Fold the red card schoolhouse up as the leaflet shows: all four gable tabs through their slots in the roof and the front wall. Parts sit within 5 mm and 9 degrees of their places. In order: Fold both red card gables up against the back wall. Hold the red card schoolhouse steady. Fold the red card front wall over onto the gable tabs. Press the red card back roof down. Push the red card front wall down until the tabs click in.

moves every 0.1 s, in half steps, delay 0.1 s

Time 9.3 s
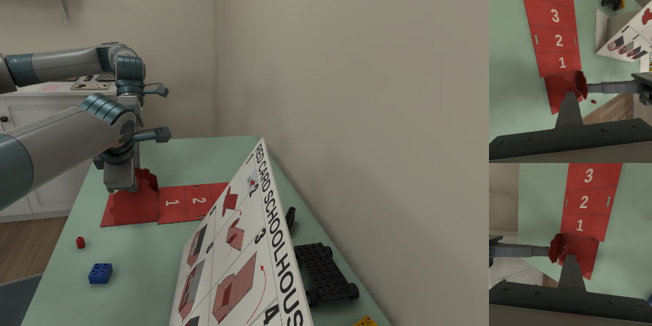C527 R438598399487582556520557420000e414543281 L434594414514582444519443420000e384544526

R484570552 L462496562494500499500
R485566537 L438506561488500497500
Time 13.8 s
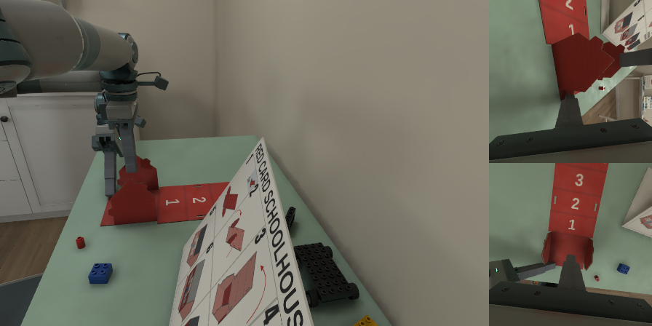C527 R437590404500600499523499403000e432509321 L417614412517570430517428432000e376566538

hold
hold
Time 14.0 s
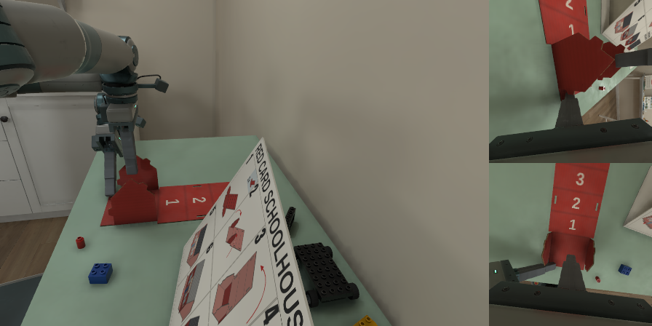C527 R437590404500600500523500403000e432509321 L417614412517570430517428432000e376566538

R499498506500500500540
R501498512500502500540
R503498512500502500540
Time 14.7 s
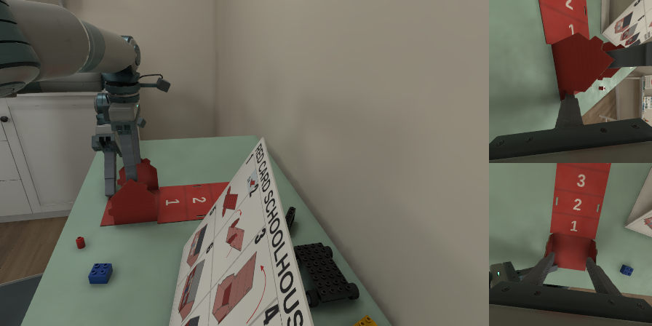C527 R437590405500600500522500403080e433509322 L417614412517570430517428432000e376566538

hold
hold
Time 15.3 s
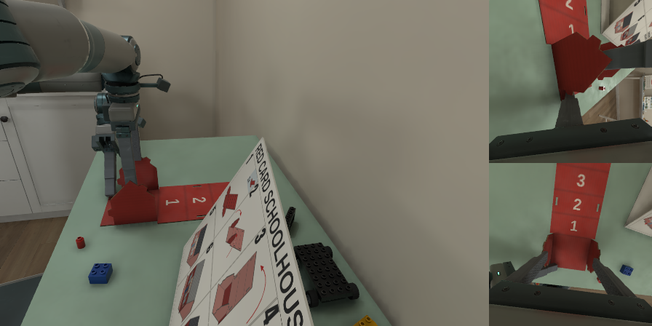C527 R437590405500600500522500402113e433509322 L417614412517570430517428432000e376566538

R555456515500500498460e502488516
R588470523500500498461e512496532
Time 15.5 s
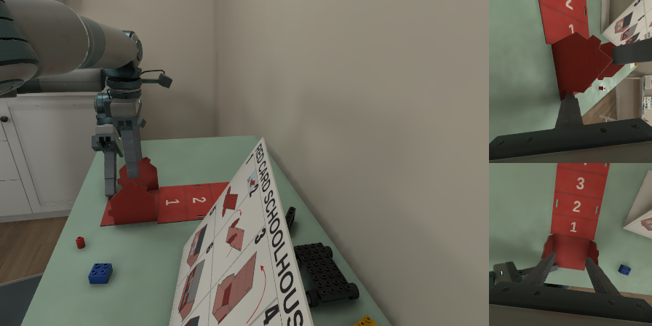C527 R440586406500600500522500403068e433508322 L417614412517570431516428432000e376566538

R611490532e523506545
R618502537500498500500e529514556
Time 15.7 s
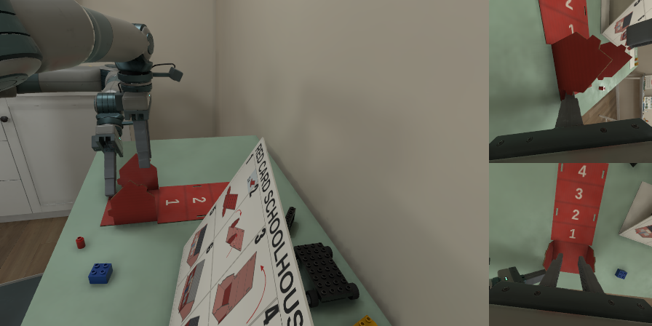C527 R447585408500600500522500403038e433508324 L417614412517570431516428432000e376566538

R617514545500496500500e534520567
R617520549e535522575
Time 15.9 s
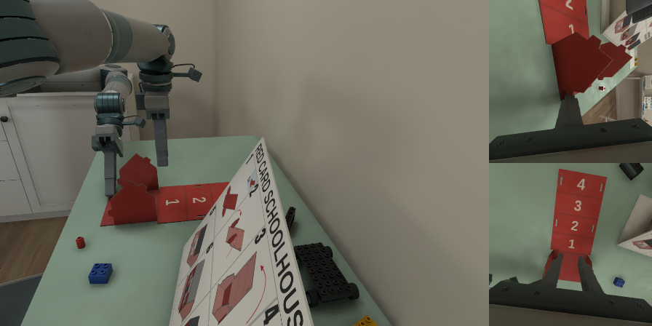C527 R456585411499600500523500403038e435509328 L417614412517570430517428432000e376566538

R614528552500494498500e536528581
R614530554500494496500e536530587
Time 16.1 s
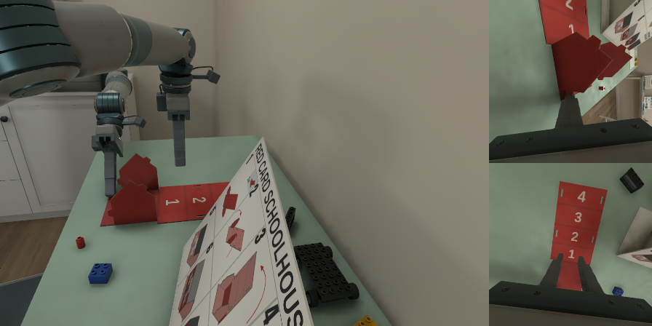C527 R468587416499600500524500403038e439511336 L417614412517570430517428432000e376566538

R614532554500494496500e535536591
R614530554500494496500e533538595
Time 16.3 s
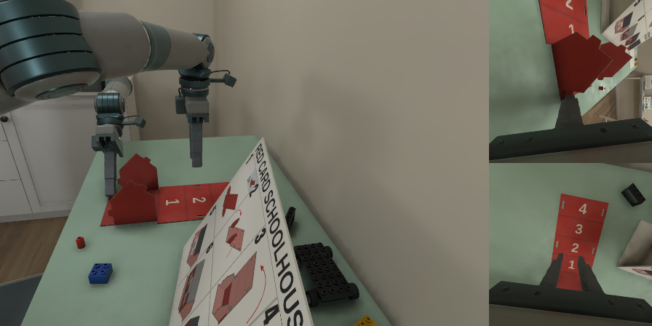C527 R475589419499600500526500403038e441512340 L417614412517570430517428432000e376566538

R614530554500494498500e532544603
R612530554500494498500e527548608
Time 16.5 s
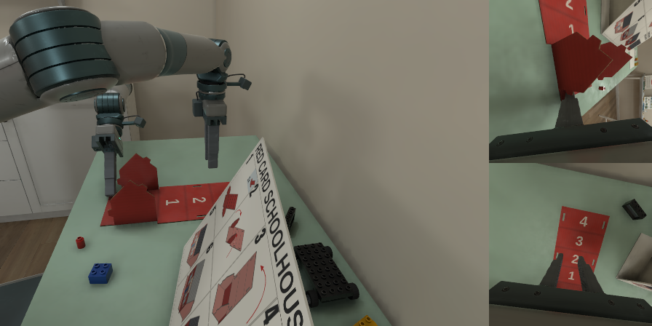C527 R487592424499600500528500404038e445517351 L417614412517570430517428432000e376566538

R612532554500494498500e524554618
R612534554500494496500
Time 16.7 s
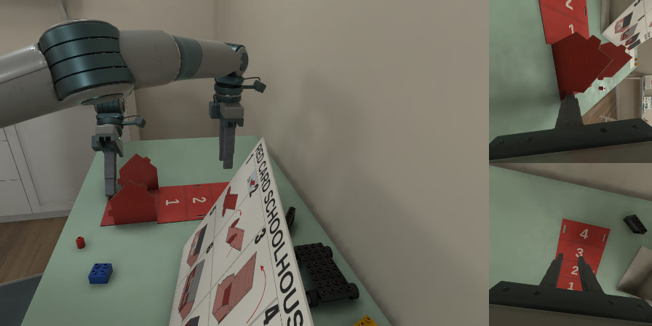C527 R496595428498600500529500404038e447521360 L417614412517570430517428432000e376566538

R607538547
R600542540
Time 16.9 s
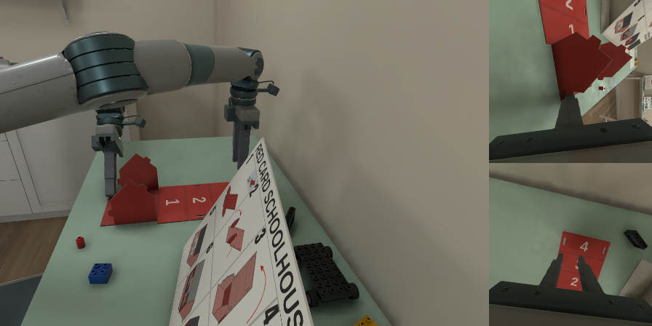C527 R505598433499600500531500405038e448526370 L417614412517570430517428432000e376566538

R587544529500498496500
R572540521
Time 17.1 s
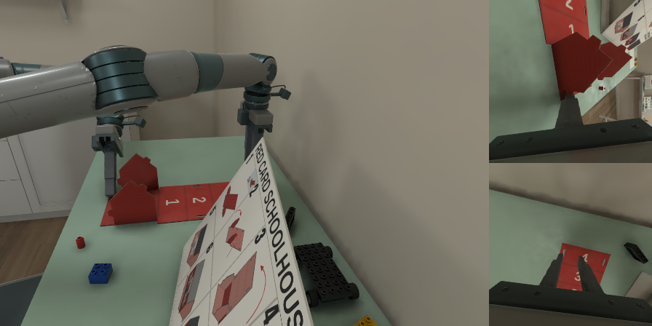C527 R511600435499600500531500405038e449529375 L417614412517570430517428432000e376566538

R549532512
R525518507
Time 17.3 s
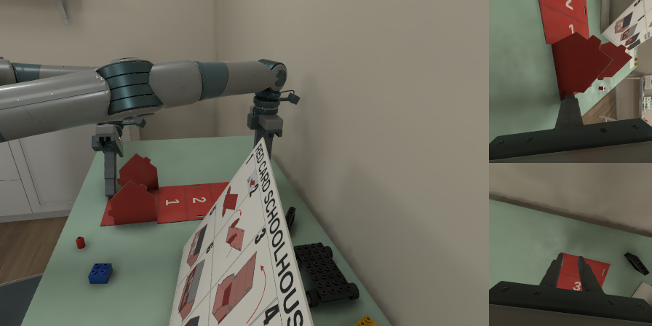C527 R518604437499600500531500405038e448537388 L417614412517570430517428432000e376566538

hold
hold
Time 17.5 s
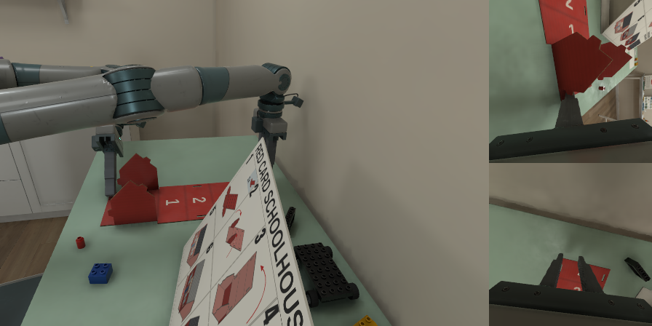C527 R520605437499600500532500405038e448538390 L417614412517570430517428432000e376566538

hold
hold
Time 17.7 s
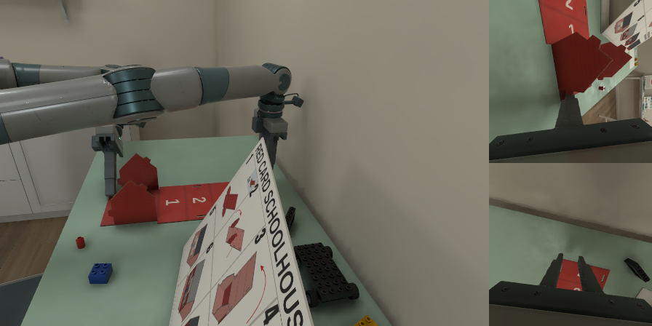C527 R520605437500600500532500405038e448539391 L417614412517570430516428432000e376566538

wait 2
R494498497
hold
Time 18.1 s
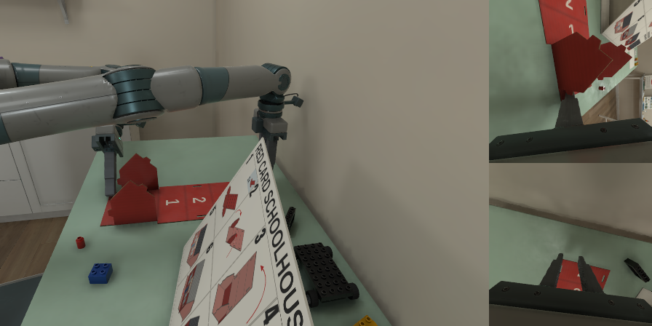C527 R520605437500600500532500405038e448539391 L417614412517570430516428432000e376566538

hold
hold
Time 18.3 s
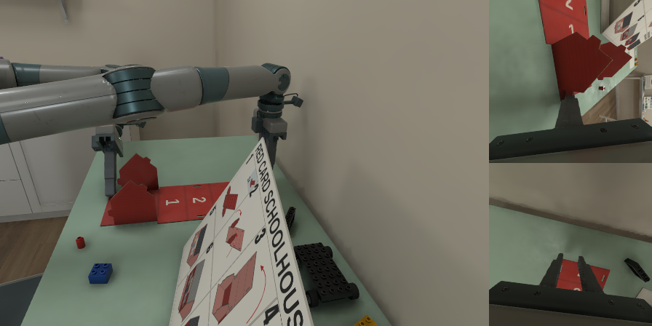C527 R520605437500600500532500405038e448538390 L417614412517570430516428432000e376566538

R494504497
R497526496
R497550494
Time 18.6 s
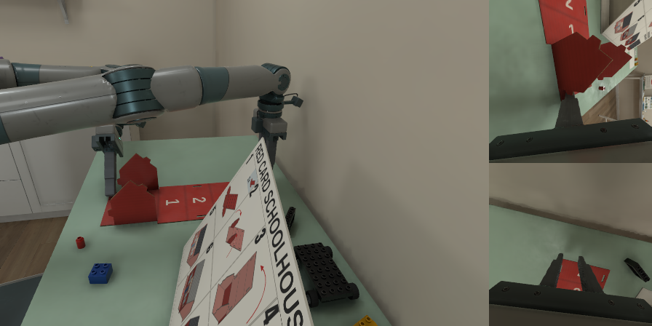C527 R520605437500600500532500405038e448538390 L417614412517570430516428432000e376566538

R497560496
R494554497
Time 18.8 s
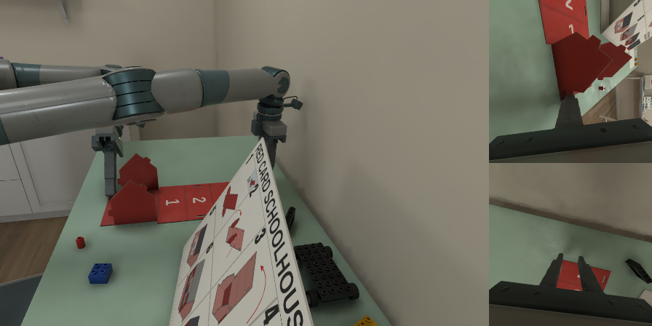C527 R520610437500600500532500405038e449541389 L417614412517570430516428432000e376566538

R494534499
R490520499
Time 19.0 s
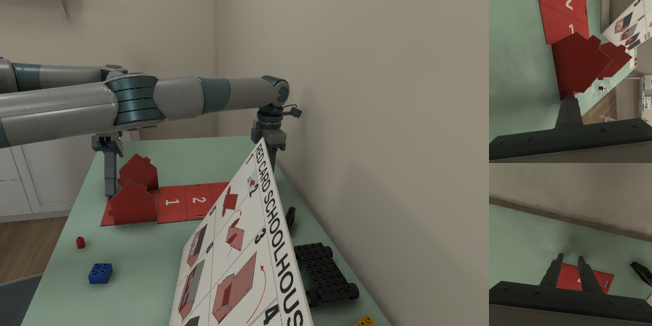C527 R520614436500600500532500405038e449542388 L417614412517570430516428432000e376566538

R484508496
R477500493502500500500
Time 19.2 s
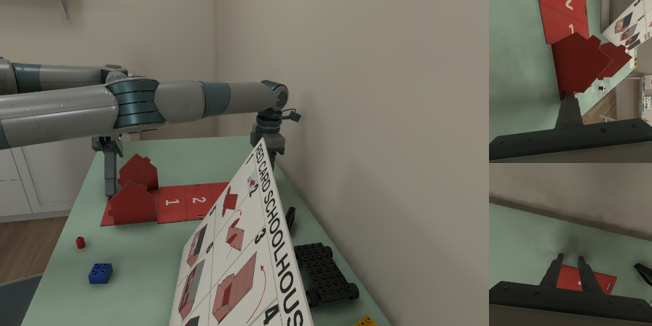C527 R519616436500600500532500405038e449543387 L417614412517570430516428432000e376566538

R477496493515500506500
R482488496529500512500
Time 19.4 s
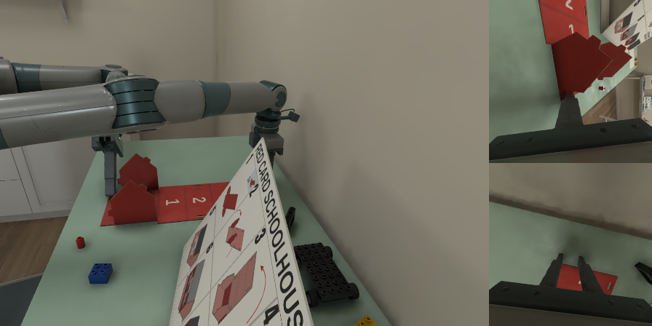C527 R518616436501600501531500405038e450541382 L417614412517570430516428432000e376566538

R484480498540502515500
R484472498542506515500
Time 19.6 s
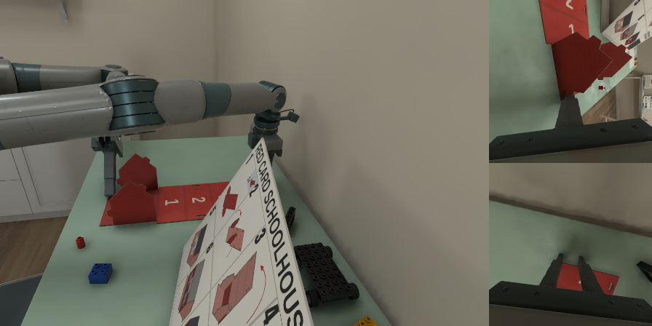C527 R518615436498600509531509405038e451542376 L416614412516570430516428432000e376566538

R484456498533518512500e502494432
R480440496519528508500e499474445
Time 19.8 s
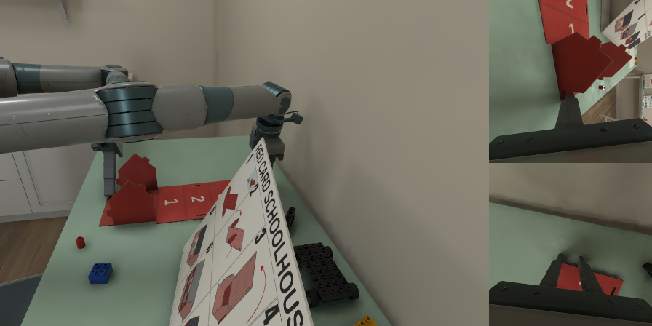C527 R517614436496598518529518406038e451542372 L416614412516570430516428432000e376566538

R476420495505526507500e495454475
R470406494495516505500e492446499
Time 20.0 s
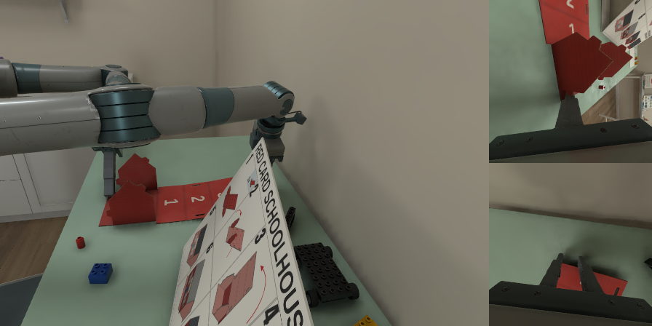C527 R517610436495597526522526406038e452540366 L416614412516570430517428432000e376566538

R461396493487506510500e486442529
R451388492482502514500
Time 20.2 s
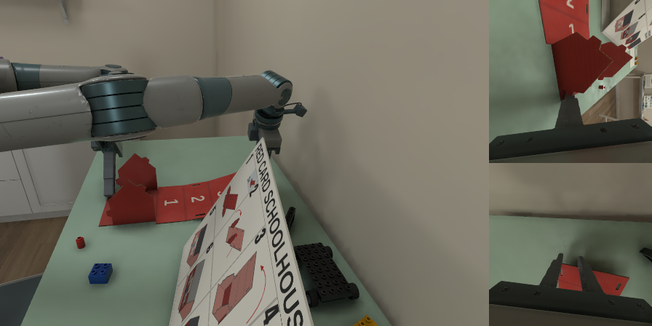C527 R515601435496597525515526405038e450533365 L416614412516570430517428432000e376566538

R439384488478498517500
R435388488477496519500
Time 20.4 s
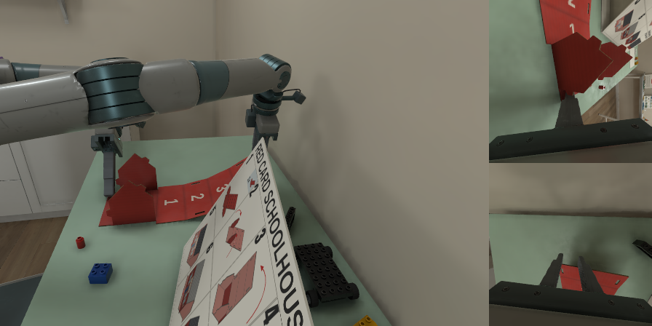C527 R511592434493598521514521403038e449528368 L416614412516570430517428432000e376566538

R447418489482498516500
hold
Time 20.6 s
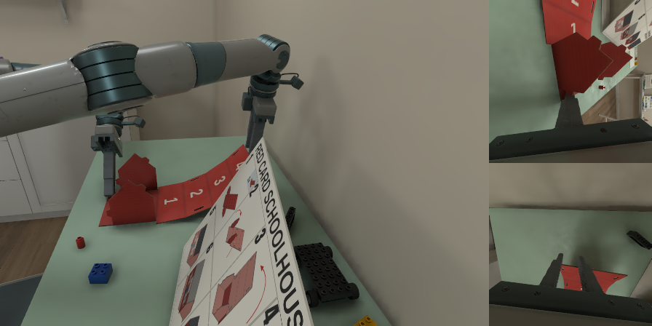C527 R506583433487598514514516402038e447523371 L416614412516570430517428432000e376566538

hold
R494496497500500502500 L502508502
